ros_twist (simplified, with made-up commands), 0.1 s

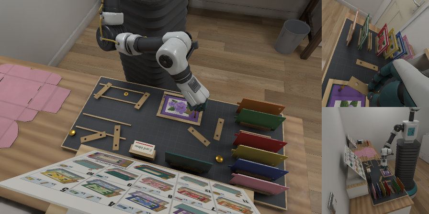R 470 -356 111, -4 3 -100, 100 -3 -4, 5, tips 15 35 124, 23 53 124, 6 58 126, -10 42 57, -21 41 52. Base. Camera 621 -739 725, -34 41 -85, 80 60 -3

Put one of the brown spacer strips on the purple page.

twist: {linear: {x: 0.003, y: 0.051, z: -0.016}, angular: {x: -0.02, y: -0.13, z: 0.58}}
gripper: {position: 0.000}
thumb: {thumb_x: 0.000, thumb_y: 0.000, thumb_z: 0.000}
index: {index_x: 0.000, index_y: 0.000, index_z: 0.000}
middle: {middle_x: 0.000, middle_y: 0.000, middle_z: 0.000}
ring: {ring_x: 0.000, ring_y: 0.000, ring_z: 0.000}
little: {little_x: 0.000, little_y: 0.000, little_z: 0.000}
cmd_vel: {linear: {x: 0.000, y: 0.000}, angular: {z: 0.00}}
